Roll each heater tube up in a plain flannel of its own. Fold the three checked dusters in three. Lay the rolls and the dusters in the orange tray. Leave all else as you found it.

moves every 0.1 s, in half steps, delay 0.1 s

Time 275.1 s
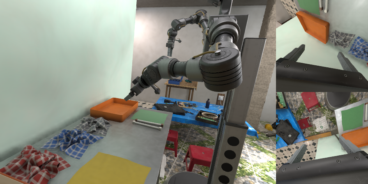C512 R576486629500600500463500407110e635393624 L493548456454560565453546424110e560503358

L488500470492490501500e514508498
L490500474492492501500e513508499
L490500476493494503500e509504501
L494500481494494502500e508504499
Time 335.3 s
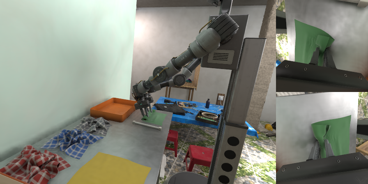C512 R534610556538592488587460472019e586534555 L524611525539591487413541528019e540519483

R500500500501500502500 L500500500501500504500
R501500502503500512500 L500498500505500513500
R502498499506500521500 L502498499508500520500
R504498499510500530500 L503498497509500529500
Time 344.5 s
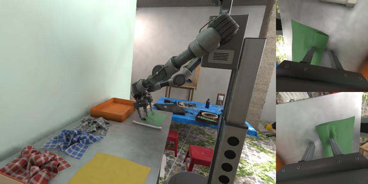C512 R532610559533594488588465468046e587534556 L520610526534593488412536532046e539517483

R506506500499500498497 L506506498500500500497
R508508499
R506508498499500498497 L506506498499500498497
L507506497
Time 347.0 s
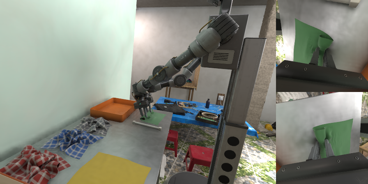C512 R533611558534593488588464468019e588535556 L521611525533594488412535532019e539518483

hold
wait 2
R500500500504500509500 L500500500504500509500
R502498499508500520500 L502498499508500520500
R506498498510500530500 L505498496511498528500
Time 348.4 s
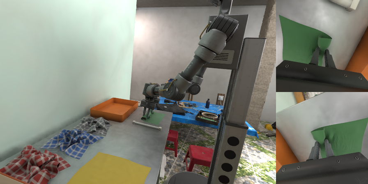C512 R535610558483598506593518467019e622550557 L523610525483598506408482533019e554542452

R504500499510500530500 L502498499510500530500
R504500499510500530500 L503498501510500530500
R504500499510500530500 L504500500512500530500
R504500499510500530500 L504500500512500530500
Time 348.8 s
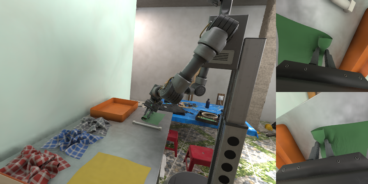C512 R535609558461591514586541469019e633552561 L523609525461591513414459531019e544538444

R504500499510500530500e537500522 L506498500512500530500
R506500498512500530500 L506498498512500530500
R503498497513500532500 L506500498513500532500
R504498499512500534500 L504500499513500533500
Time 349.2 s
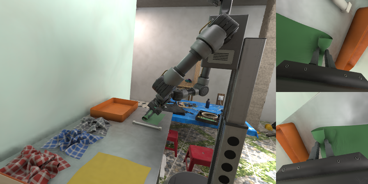C512 R536609557442579521574562473019e641552564 L524609524442579521426439527019e534529449

R506498498512500534500 L506498498512500534500
R506498498511500532500 L506496498511500532500
R504498499510500526500 L504496499510500526500
R502500499506500515500 L500498500506500515500
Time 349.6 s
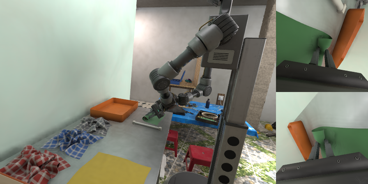C512 R537608557427563526559578478019e645552563 L525609524427563526441422521019e532524461

hold
hold
hold
R500500500499500498505 L502500499
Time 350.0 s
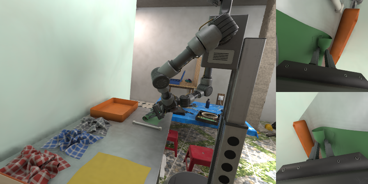C512 R537608557423557528553582481019e646552563 L525608524423557528446418520019e533524466

R500500500499500498509
R500498500
R504502500
R506500500499500496500
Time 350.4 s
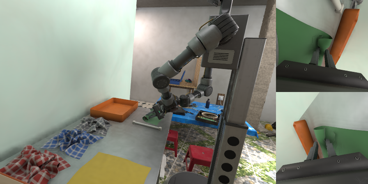C512 R537607557423557528553582480027e646552563 L525608524423557528446418519019e533524466

R512498497498500494505
R515496494497500493500
R519496493497500486500
R513492495494500481500
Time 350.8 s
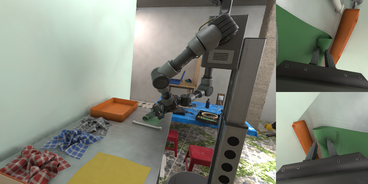C512 R540607556425561527557579479032e648552563 L525608524423557528446418519019e533524466

R509488496491500478505
R506486498489500472500
R504484500489500468500
R502484499488500466500
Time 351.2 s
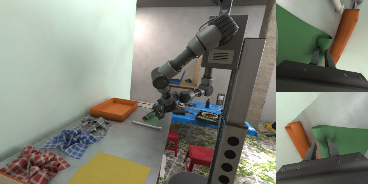C512 R542605555436573523568568475037e647552563 L525608524423557528446418519019e533524466

R502488499488500466505
R498490501487500468500
R496492501487500468500
R494492500489500468500
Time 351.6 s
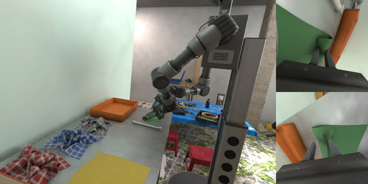C512 R542602555458589515584545470042e637552563 L525608524423557528446418519019e533524466

R493492503489500468504
R493494503489500468500
R493498503489500468500
R491498504489500468500
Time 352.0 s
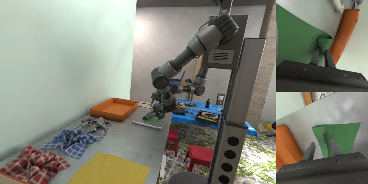C512 R540600556480598507592521467046e624550561 L525608524423557528446418519019e533524466

R491500504487500468500
R491500504487500468500
R490500502489500468500
R489500504489500468500
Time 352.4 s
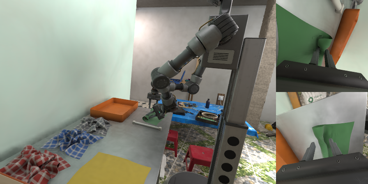C512 R538601557504600498594496466046e610547558 L525608524423557528446418519019e533524466

R489502504489500468500
R489504504488500466500
R489508504488500466500
R489508504488500470500
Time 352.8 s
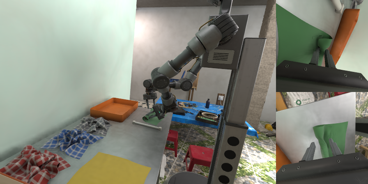C512 R536601557525596491591473467046e598542556 L525608524423557528446418519019e533524466

R492508501491500478500
R496504500496500489500
hold
hold
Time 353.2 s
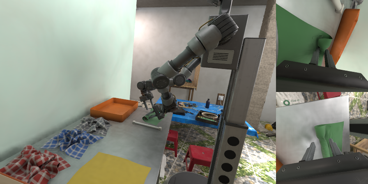C512 R535603558541590485585456470046e585533556 L525608524423557528446418519019e533524466

R503506501
R504512500
R504518499
R506522498
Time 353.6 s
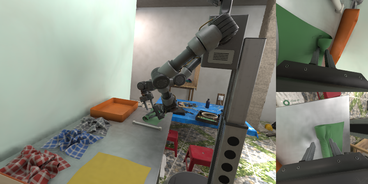C512 R535604558541590485585457470046e586534556 L525608524423557528446418519019e533524466

R506522498
R506520498500500500497
R506512498
R506506498
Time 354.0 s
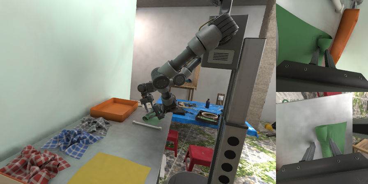C512 R536608557541590485585457470046e585533555 L525608524423557528446418519019e533524466

R506502498500500500497
R506500498
R506500500500500500497
R504502500
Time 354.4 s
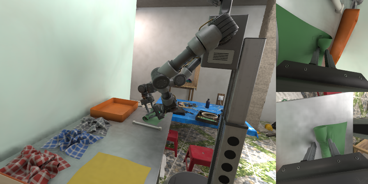C512 R537609557541590485585456470037e587534555 L525608524423557528446418519019e533524465

R502502499500500500497
hold
hold
R502498499500500500497
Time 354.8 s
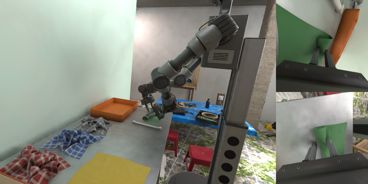C512 R538610557541590485585456470034e587534555 L525608524423557528446418519019e533524466

hold
R503500501500500500497
hold
R500500500500500500497
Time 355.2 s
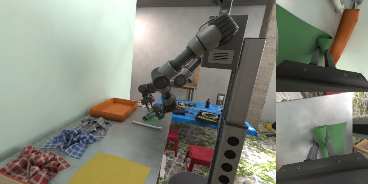C512 R538609557541590485585456470028e587535555 L525608524423557528446418519019e533524466

hold
hold
hold
R500500500500500500497
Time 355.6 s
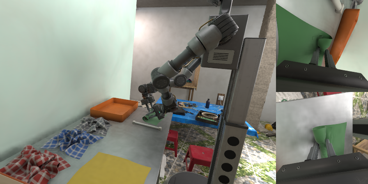C512 R538609557541590485585456470025e587535555 L525608524423557528446418519019e533524466

hold
R500500500500500500497
hold
R500500500500500500497
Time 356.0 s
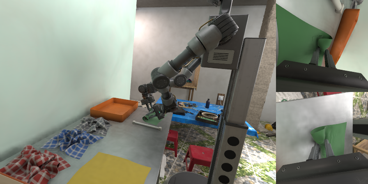C512 R538609557541590485585456470019e587535555 L525608524423557528446418519019e533524466

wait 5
L500498500500500500505
L500498500500500500510
L500496500
L506500498
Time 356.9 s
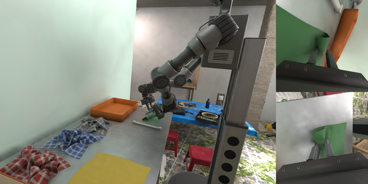C512 R538609557541590485585456470019e587535555 L525608524423557528446418519028e533523466

L506498498499500498500
L509496496498500494504
L515494494496500491500
L519496493496500489500
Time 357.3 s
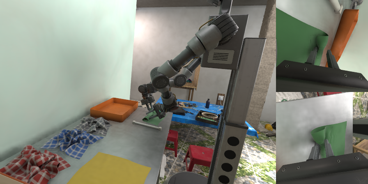C512 R538610557541590485585456470019e587535555 L527607523425560527443420521032e532523464

L511496496
hold
L501500502499500498500
R502502499503500507500 L504496500498500490500
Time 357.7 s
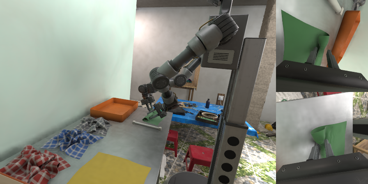C512 R538609557541590485585456470019e587535555 L529606523427563526441423522032e531524462

R502502499507500517500 L506492498495500483500
R502500499505500513500e543528500 L503492497495500487500
R501498497502500506500 L501494497498500494500
hold
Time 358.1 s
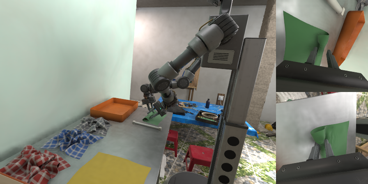C512 R538610556534593488588464469019e593539554 L530605522433570524434429524032e531525455

hold
hold
R500500500
R502500499502500506500 L504498499499500496505
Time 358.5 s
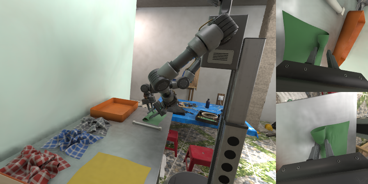C512 R538610557534593488588464468019e594539555 L529605522433570524434429524032e531525455

R502502499507500519500 L506494500493500483500
R503504501510500530500 L507488501490500470500
R502502499512500534500 L506484498488500466500
R504500499513500532500e568528509 L503484497489500468505
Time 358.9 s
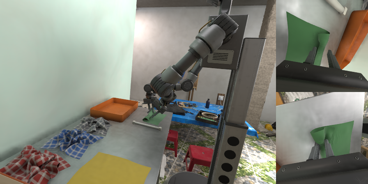C512 R538610557516599494593483467019e606545554 L531603522447583519422444528037e539534441

R502500499512500530500 L502486499490500470500
R503502501510500530500e561520523 L500488500490500470500
R503502501510500530500 L500490500490500470500
R503500501508500525500 L500494496490498474500
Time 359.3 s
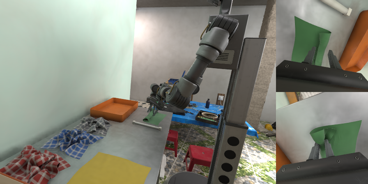C512 R539610557494600503594507466019e619550559 L532601522468594512412466533042e561547440

R501498497504500516500 L500496496494498485500e541510533
Le497498519
Le480492515
R498502501 Le480492515
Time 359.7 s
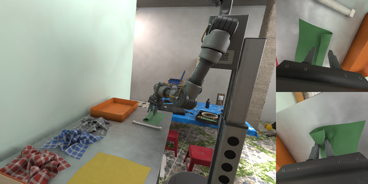C512 R539610556487599505593514467019e623550561 L532600521474596510410472533042e566548444

Le479490517
Le477488518
L501500502e474486517
Le469484519
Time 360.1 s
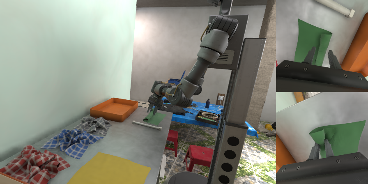C512 R539610556487599505593514467019e623550561 L532600522474596510410472533042e560545448

Le464482519
Le460478518
L501500502e455472516
Le448468515
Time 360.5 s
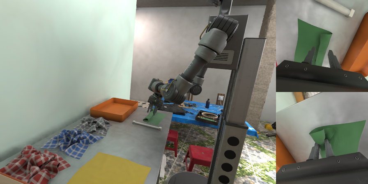C512 R539610556487599505593514467019e623550561 L532600522474596510410472533042e554542450

Le443464514
Le441460515
L500500500e441456515
Le442452517
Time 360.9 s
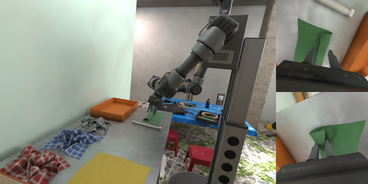C512 R539610556487599505593514467019e623550561 L532600522474596510410472533042e539532454

Le445450520
Le449448523
Le452444526
Le456442531
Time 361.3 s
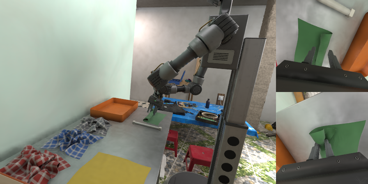C512 R539610556487599505593514467019e623550561 L532600522474596509410472533042e528521459

Le460440535
L502500499499500498504e464438540
R500498500504500509500 L502498499496500489500e472444533
R500498500506500521500 L502498499491500478500
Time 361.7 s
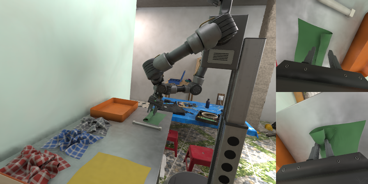C512 R539610556486599505593515467019e623550561 L532600521475596509409473533046e522512464

R503498501509500529500 L500498500490502470500e489476511
R504498499510500530500 L496500501489502468500
R501498497510500530500 L491500504488500466500
R501498497510500530500 L489500504487500468500
